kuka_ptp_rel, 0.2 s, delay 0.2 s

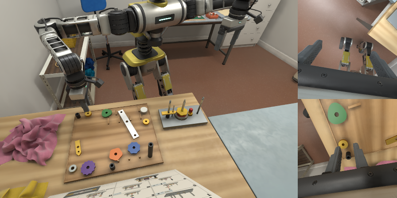R joints 98 114 -102 121 -95 87 -59, 235 -486 86, 0 0 -100, 92 -40 0, 28. L joints 112 49 -88 116 111 -100 69, 362 178 256, 0 0 -100, 0 -100 0, 110. Torso joints 355. Base. Camera 741 -510 571, -59 40 -71, 54 84 2

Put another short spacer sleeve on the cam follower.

R: PTP_REL {A1 -0.81, A2 0.65, A3 -1.71, A4 -1.59, A5 -0.62, A6 -2.61, A7 -2.01}
L: PTP_REL {A1 0.06, A2 0.01, A3 0.04, A4 0.09, A5 0.05, A6 -0.02, A7 0.08}
